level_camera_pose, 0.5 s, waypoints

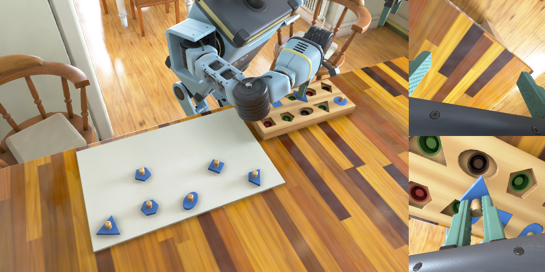R 348 746 883, -2 100 0, -54 -1 -84, 15. L 705 609 1169, 0 100 0, 68 0 73, 110. Base. Camera 853, 0 74 67, 100 0 0
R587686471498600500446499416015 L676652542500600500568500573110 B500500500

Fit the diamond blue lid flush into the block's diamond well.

R615689494499600500433499426009
